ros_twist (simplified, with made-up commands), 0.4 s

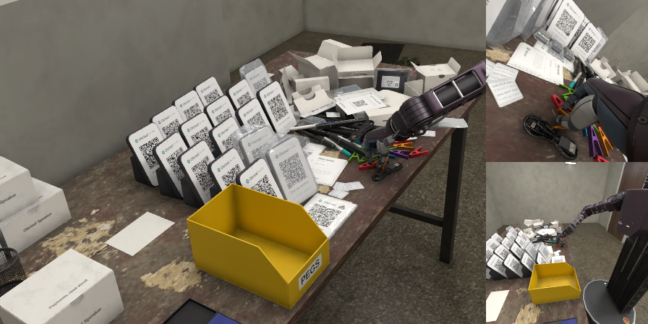R 481 -326 783, 8 -2 -100, 95 -31 8, 7, tips 12 25 104, 13 53 105, 5 36 63, -8 34 56, -18 33 50. Camera -38 801 1521, 56 -66 -50, -80 -60 -10

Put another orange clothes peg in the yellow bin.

twist: {linear: {x: 0.000, y: 0.000, z: 0.000}, angular: {x: 0.00, y: 0.00, z: 0.00}}
gripper: {position: 0.000}
thumb: {thumb_x: 0.001, thumb_y: 0.010, thumb_z: -0.001}
index: {index_x: 0.001, index_y: -0.012, index_z: 0.000}
middle: {middle_x: 0.000, middle_y: 0.000, middle_z: 0.000}
ring: {ring_x: 0.000, ring_y: 0.000, ring_z: 0.000}
little: {little_x: 0.000, little_y: 0.000, little_z: 0.000}
